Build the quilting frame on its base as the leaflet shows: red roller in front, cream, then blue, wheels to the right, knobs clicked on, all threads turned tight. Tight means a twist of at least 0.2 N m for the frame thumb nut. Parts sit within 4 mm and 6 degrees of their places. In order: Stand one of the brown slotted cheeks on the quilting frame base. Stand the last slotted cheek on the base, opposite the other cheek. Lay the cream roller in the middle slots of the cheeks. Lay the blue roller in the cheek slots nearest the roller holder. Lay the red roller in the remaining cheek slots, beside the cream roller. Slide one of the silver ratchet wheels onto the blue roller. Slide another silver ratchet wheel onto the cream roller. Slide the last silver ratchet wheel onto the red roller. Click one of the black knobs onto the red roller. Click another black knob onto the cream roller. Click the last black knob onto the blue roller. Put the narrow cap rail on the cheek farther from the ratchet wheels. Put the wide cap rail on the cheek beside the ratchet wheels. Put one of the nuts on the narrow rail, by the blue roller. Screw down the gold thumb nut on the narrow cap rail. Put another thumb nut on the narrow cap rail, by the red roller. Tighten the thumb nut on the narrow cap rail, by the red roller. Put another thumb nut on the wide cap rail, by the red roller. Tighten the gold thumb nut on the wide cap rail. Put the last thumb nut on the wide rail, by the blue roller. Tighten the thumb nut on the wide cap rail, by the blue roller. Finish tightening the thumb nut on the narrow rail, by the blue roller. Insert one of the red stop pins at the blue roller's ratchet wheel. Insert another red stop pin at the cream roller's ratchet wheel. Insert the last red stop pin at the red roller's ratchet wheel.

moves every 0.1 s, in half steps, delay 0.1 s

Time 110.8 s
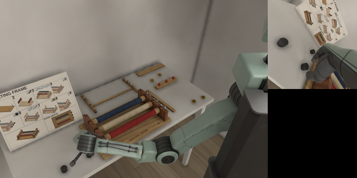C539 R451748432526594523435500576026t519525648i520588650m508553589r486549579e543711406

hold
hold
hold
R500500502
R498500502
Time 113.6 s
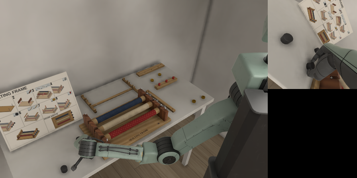C539 R451756432526594522435500576016t519532649i520581650m508553589r486549579e544712407

R502496500t502517495i503483495
R502474500498502502500m500500496r500500496
R502448502496502504500t501517495i502483495m500500496r500500497
R506424510490502510500m500500496r500500497
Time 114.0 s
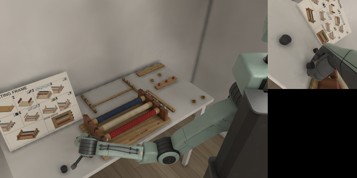C539 R451751432524595521435500576012t520535648i521578650m508553584r487549574e544712407

R517410519484502515500t501516496m500500496r500501497
R533414535483502517500m500500496r500501497
R544426549481504519500
R556446562481504517500m500500497r500501497
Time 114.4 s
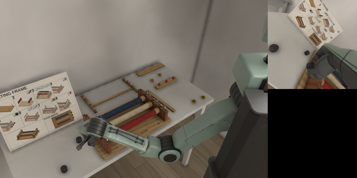C539 R457733439511599508437501577012t520534648i520578649m508553579r486550571e549716413

R569462574481504517500
R577474581483504517500m500501498r500501498
R579480583483504517500
R579484583482504515500
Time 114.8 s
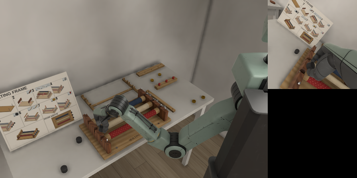C539 R472726456498600494438503579012t520534648i520578649m508554577r486551568e560723424

R579486583484504515500
R579488581484502515500m500500499r500501499
R581490579483502517500
R583492577483504517500
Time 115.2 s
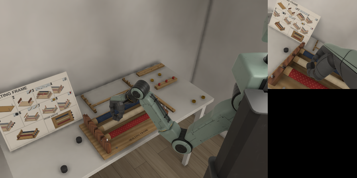C539 R487723471487598483439506579012t520534648i520578649m508554576r486551568e570727431

R583494573485504517500
R582498569484504515500
R584502567484504515500
R588504565485502517500
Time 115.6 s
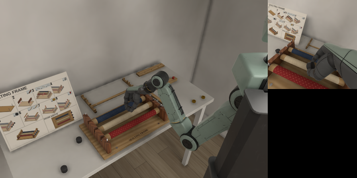C539 R507722488473591470441508580012t520534648i520578649m508554575r486552567e586730440

R588506563485502517500
R590508559484504515500
R590510557484504515500
R592514555485504517500
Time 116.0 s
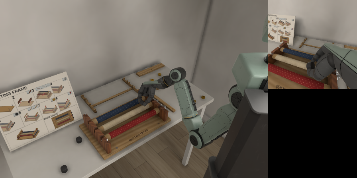C539 R524723500462584461441510580012t520534648i520578649m508554575r486552567e595732443

R596516555485504517500
R598518553485502517500
R598520553485502517500
R598520553485504517500
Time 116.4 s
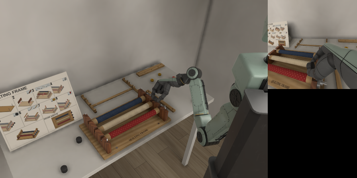C539 R545726512450573453441512580012t520535648i520578649m508554575r486552567e605732445

R598520551484504515500
R598524549483502517500
R594530545481502519500
R573540532479504521500
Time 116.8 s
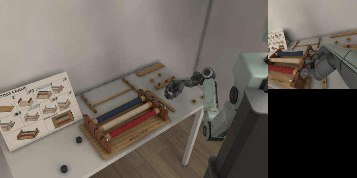C539 R569732524439556444441515579012t520535648i520578649m508554575r486552567e616729453

R530554505477506523500
R491560482479504523500
R467552469485504517500
R463536471492502508500
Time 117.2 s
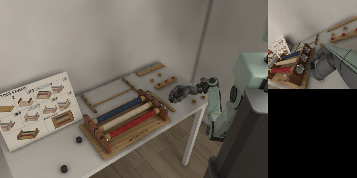C539 R571741522430537439441517579012t519535648i520578649m508554575r486552567e618730451

R475518479496502504500
R488506490
R494502496
hold
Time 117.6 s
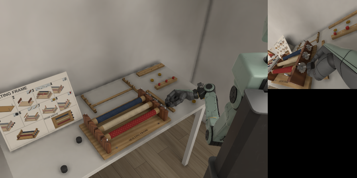C539 R566745519428533439441517579012t519535648i520578649m508554575r486552567e616732445

hold
R494500494500502500500
R490502490
R488502488500502500500
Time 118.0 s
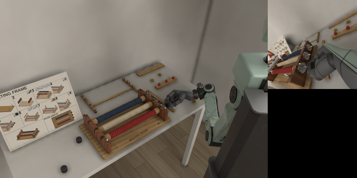C539 R564745518427533440442517580012t519535648i520578649m508554575r486552567e616733443

R488500490498502500500
R488500490
R490500492
R494500494
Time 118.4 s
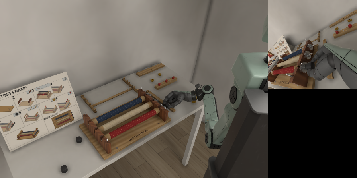C539 R562745516427533440443518580012t519535648i520578649m508554575r486552567e615733441

hold
hold
hold
R494500496t503526492i505474491m500500501r500500501
R488500490t504537486i506465485
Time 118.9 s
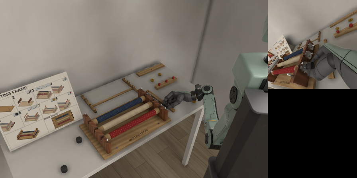C539 R561745515427533440443518580012t520535648i520578649m508554575r486552567e615734440

R486500488t504537485i506464484
R486500490i505463483
Rt507536485m500500499r500500499
Ri504463484
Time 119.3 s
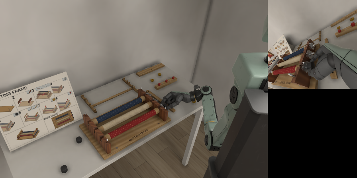C539 R559745514427533441443518580010t517536648i523578649m508554576r486552568e614734439

R494502494500500500500
hold
R494502494
R494502494
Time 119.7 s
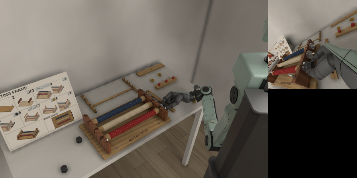C539 R559745514426533441443518581010t518536648i522578649m508554575r486552567e614734438

R498502498
R502502500
R504502502
R508500506
R508500506
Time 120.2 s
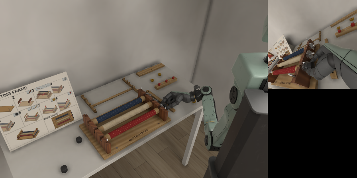C539 R559745514427533441443518580010t520536648i522578650m508554575r486552567e614734439

hold
hold
Rt504528490i503471489
Rt502510497i501490497
Rt500499500i501500500
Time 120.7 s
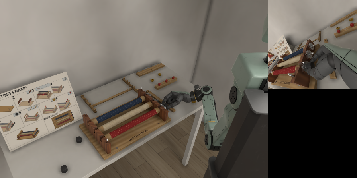C539 R560745514427533441443518580011t520536648i522578650m508554575r486552567e614734439

Ri502500500
Ri501500500
Rt499500500i500500499
R500500500t499498500i500502500
Rt499492500i499507500m500499504r500499503
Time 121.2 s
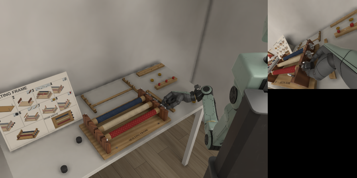C539 R560745515427533440443518580015t521533648i522581650m508554575r486552567e614734440

Rt499489500i498510500m500499507r500499506
Rt499493500i497507500m500501508r500499507
Ri498502500m500500507r500499507
Ri499498500m500500507r500499506
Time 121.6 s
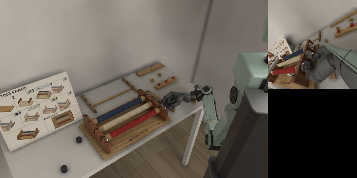C539 R560745515427533441443518580029t519524648i520590650m508553583r486551574e614734439

R502500502t500501500r500498505
R518500513m499500503
R535496525
R545482534504498496500m500500501
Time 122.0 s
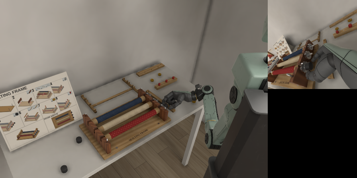C539 R563745516427533440443518580027t519525648i520588650m508553589r487548579e615734441

R545464536510494490500m500500501
R531448531517488483500
R509440520521484477500
R466450491523486477500
